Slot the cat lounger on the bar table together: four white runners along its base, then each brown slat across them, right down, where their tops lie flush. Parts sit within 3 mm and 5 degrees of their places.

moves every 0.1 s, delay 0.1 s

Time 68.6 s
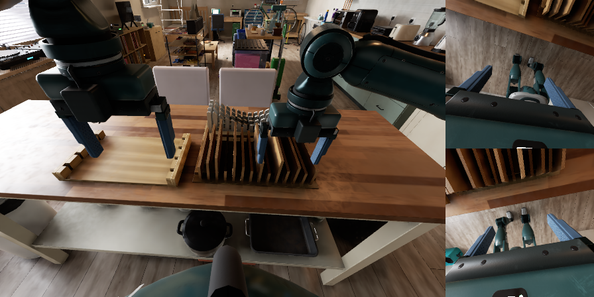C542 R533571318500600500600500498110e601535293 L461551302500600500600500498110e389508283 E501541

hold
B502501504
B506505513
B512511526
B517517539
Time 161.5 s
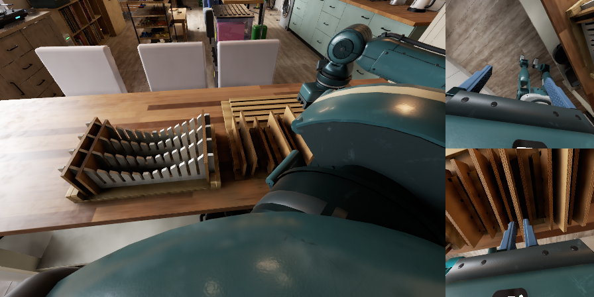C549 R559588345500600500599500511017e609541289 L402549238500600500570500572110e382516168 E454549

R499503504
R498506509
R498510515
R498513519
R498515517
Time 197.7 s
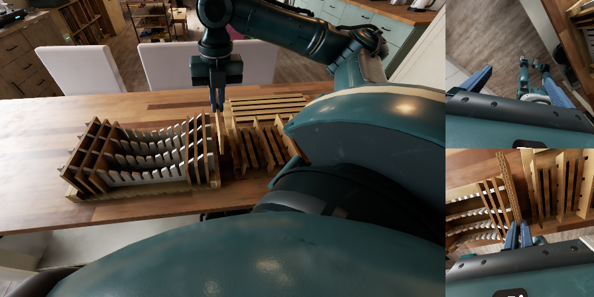C549 R490571345500600500599500512007e565539344 L402548238500600500570500572110e382516168 E454549

R448501492e449497514
R448503491e449499509
R447505491e449501505
R447506492e450501502
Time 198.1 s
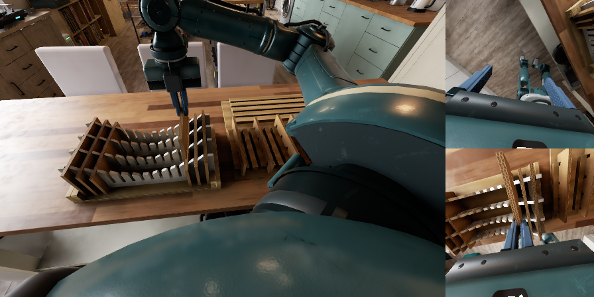C549 R468572341500600500599500512007e542539351 L402549238500600500570500572110e382517168 E454549

R448505492e450500498
R448505492e451500495
R448506492e451499491
R448506492e452498488 Le501498499
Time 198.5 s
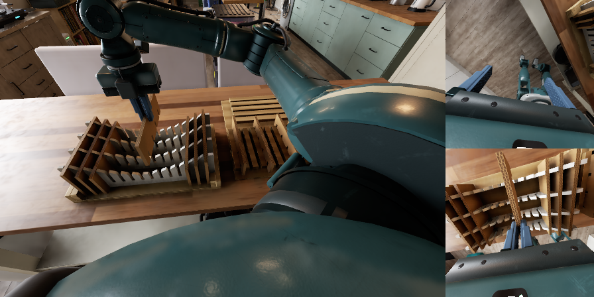C549 R446574338501600500599499511007e519539350 L402548238500600500570500572110e382517168 E454549

R451506493
R455505494
R463504495
R472505496
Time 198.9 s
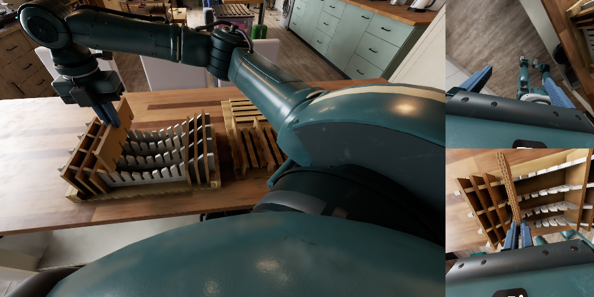C549 R425576335501600500599499512007e500538344 L402548238500600500570500572110e382516168 E454549

R483506499
R492507500
R498505500
hold
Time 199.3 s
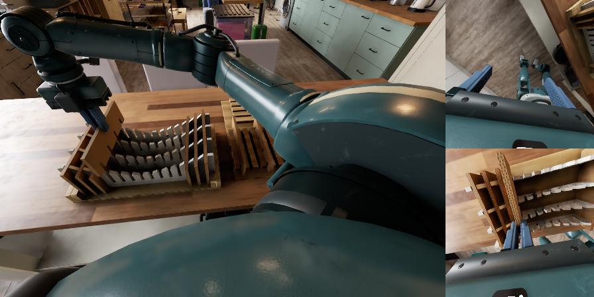C549 R419579334500600500599500512007e492538340 L402548238500600500570500572110e382516168 E454549

hold
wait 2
R500505501
R500510502
R500513502
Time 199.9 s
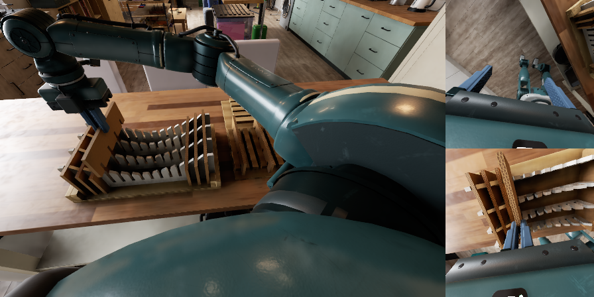C549 R419580334500600500599500512007e492539340 L402548238500600500570500572110e382516168 E454549

R500514501
R500514500
R500514500
R500514500
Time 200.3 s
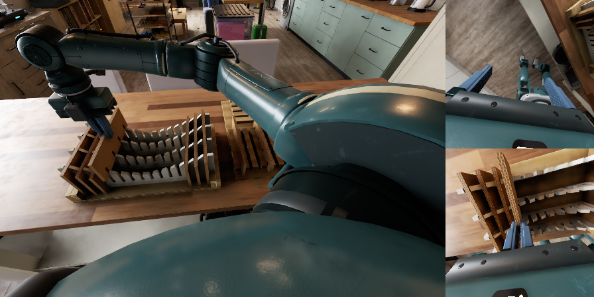C549 R419586334500600500599500512007e493542340 L402548238500600500570500572110e382516168 E454549

R500514500
R500513500
R501513500
R501514500e502503501
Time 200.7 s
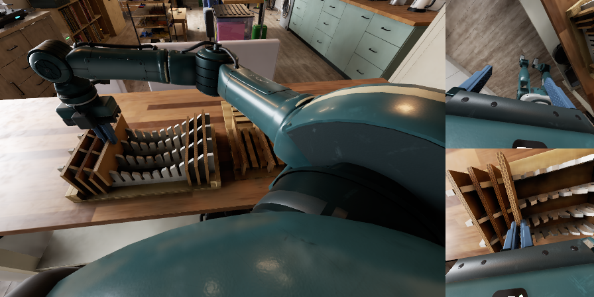C549 R419591335500600500599500512007e493545340 L402548238500600500570500572110e382516168 E454549

R500514500
R500513500
R500513500
R500511500
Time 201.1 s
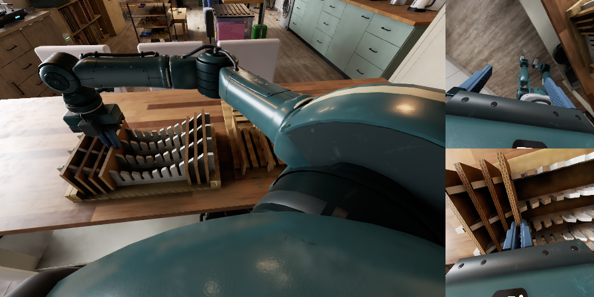C549 R419597335500600500599500511007e493547341 L402548238500600500570500572110e382516168 E454549

R500509500
R500506500
hold
hold
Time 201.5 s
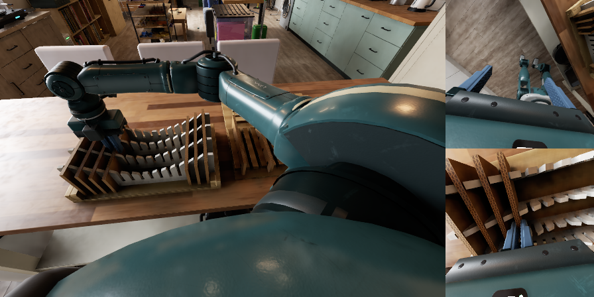C549 R419600335500600500599500511007e493548340 L402548238500600500570500572110e382516168 E454549

R500500500
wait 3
R500500500500500500510
hold
hold
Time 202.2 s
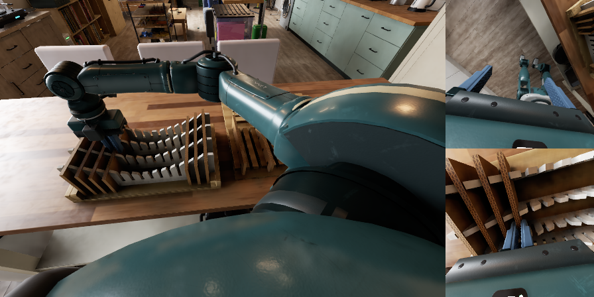C549 R419600335500600500599500511012e493548340 L402548238500600500570500572110e382516168 E454549

hold
hold
R500496500
R500490500
R501477501
